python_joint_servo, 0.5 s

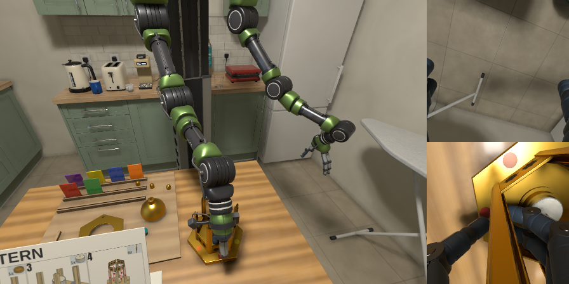R joints 2 44 42 -11 -49 -161, 772 -258 916, -3 1 -100, -96 28 3, 15, tips 0 -17 146, 12 15 147, -12 15 147. L joints 18 37 41 -13 -116 -19, 568 399 839, 0 0 -100, -100 0 0, 126, tips 0 75 145, 12 -74 147, -12 -74 147. Torso joints 707. Base. Camera 1056 -428 1484, -75 38 -54, 45 89 1
right.servo_j([0.034, 0.771, 0.726, -0.194, -0.852, -2.815])
right.gripper.move(0.015)
right.move_thumb(0.000, -0.017, 0.146)
right.move_index(0.012, 0.015, 0.147)
right.move_middle(-0.012, 0.015, 0.147)
left.servo_j([0.310, 0.647, 0.714, -0.221, -2.023, -0.339])
left.gripper.move(0.126)
left.move_thumb(0.000, 0.075, 0.145)
left.move_index(0.012, -0.074, 0.147)
left.move_middle(-0.012, -0.074, 0.147)
torso.move(0.707)
base.move(0.000, 0.000, 0.000)

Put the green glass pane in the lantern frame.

right.servo_j([0.034, 0.747, 1.001, -0.166, -1.099, -2.864])
right.move_thumb(0.000, -0.017, 0.145)
